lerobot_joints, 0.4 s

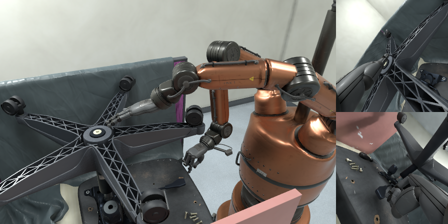R joints -16 59 -10 128 2 -68 -12, 497 -26 884, 45 13 -88, 86 22 47, 0, tips 18 37 67, 14 40 105, 5 37 62, -9 33 56. L joints -12 53 13 49 -30 41 1, 698 0 1158, 13 -6 -99, -91 39 -14, 24, tips 47 -87 63, 22 -118 85, 3 -129 85, -15 -122 82. Torso joints 153. Camera 868 600 1593, -35 -78 -52, -92 40 1
{"right_j1.pos": -16.4, "right_j2.pos": 59.5, "right_j3.pos": -9.8, "right_j4.pos": 127.6, "right_j5.pos": 1.7, "right_j6.pos": -67.5, "right_j7.pos": -11.7, "right_grip.pos": 0, "right_thumb_x.pos": 17.9, "right_thumb_y.pos": 37.3, "right_thumb_z.pos": 67.4, "right_index_x.pos": 14.5, "right_index_y.pos": 40.0, "right_index_z.pos": 104.5, "right_middle_x.pos": 5.2, "right_middle_y.pos": 36.6, "right_middle_z.pos": 62.4, "right_ring_x.pos": -8.5, "right_ring_y.pos": 33.5, "right_ring_z.pos": 55.9, "left_j1.pos": -11.5, "left_j2.pos": 53.3, "left_j3.pos": 12.9, "left_j4.pos": 49.3, "left_j5.pos": -29.9, "left_j6.pos": 40.9, "left_j7.pos": 1.5, "left_grip.pos": 29, "left_thumb_x.pos": 46.9, "left_thumb_y.pos": -87.2, "left_thumb_z.pos": 62.6, "left_index_x.pos": 22.1, "left_index_y.pos": -117.8, "left_index_z.pos": 84.8, "left_middle_x.pos": 3.2, "left_middle_y.pos": -128.9, "left_middle_z.pos": 85.5, "left_ring_x.pos": -15.1, "left_ring_y.pos": -121.5, "left_ring_z.pos": 81.9, "t1.pos": 153.0}

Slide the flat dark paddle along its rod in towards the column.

{"right_j1.pos": -15.5, "right_j2.pos": 66.2, "right_j3.pos": -9.4, "right_j4.pos": 120.1, "right_j5.pos": 1.5, "right_j6.pos": -66.8, "right_j7.pos": -11.6, "right_grip.pos": 0, "right_thumb_x.pos": 18.2, "right_thumb_y.pos": 37.3, "right_thumb_z.pos": 67.9, "right_index_x.pos": 14.0, "right_index_y.pos": 40.3, "right_index_z.pos": 104.5, "right_middle_x.pos": 5.1, "right_middle_y.pos": 36.4, "right_middle_z.pos": 63.2, "right_ring_x.pos": -8.5, "right_ring_y.pos": 33.5, "right_ring_z.pos": 55.8, "left_j1.pos": -11.1, "left_j2.pos": 56.6, "left_j3.pos": 12.4, "left_j4.pos": 48.1, "left_j5.pos": -30.1, "left_j6.pos": 38.6, "left_j7.pos": 1.3, "left_grip.pos": 29, "left_thumb_x.pos": 46.7, "left_thumb_y.pos": -87.3, "left_thumb_z.pos": 62.6, "left_index_x.pos": 22.4, "left_index_y.pos": -120.6, "left_index_z.pos": 81.1, "left_middle_x.pos": 3.2, "left_middle_y.pos": -129.0, "left_middle_z.pos": 85.3, "left_ring_x.pos": -15.1, "left_ring_y.pos": -121.6, "left_ring_z.pos": 81.8, "t1.pos": 152.9}
